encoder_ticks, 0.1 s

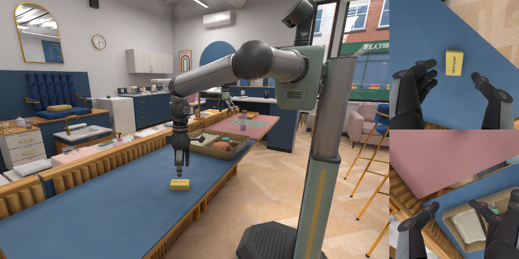R joints 115 43 -124 101 -70 15 -12, 540 -272 186, 1 1 -100, -93 38 0, 59, tips 0 -39 145, 23 102 129, 0 37 146, -23 103 129. L joints 113 85 -128 102 -76 -3 45, 395 539 91, -1 3 -100, -48 88 3, 68, tips 0 44 145, 23 -42 147, 0 -42 146, -23 -42 147. Torso joints 819. Base. Camera 0 1100 437, 49 -83 -27, -86 -51 0
3361,2534,642,3201,1247,2216,1910,59,0,-39,145,23,102,129,0,37,146,-23,103,129,3335,3017,592,3211,1186,2016,2558,68,0,44,145,23,-42,147,0,-42,146,-23,-42,147,819,0,0,2048

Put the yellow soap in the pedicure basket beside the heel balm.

3361,2534,641,3200,1247,2216,1910,60,0,-40,145,23,103,129,0,38,146,-23,102,129,3287,2998,576,3186,1250,2017,2550,71,0,46,145,23,-43,147,0,-43,146,-23,-43,147,819,0,0,2048
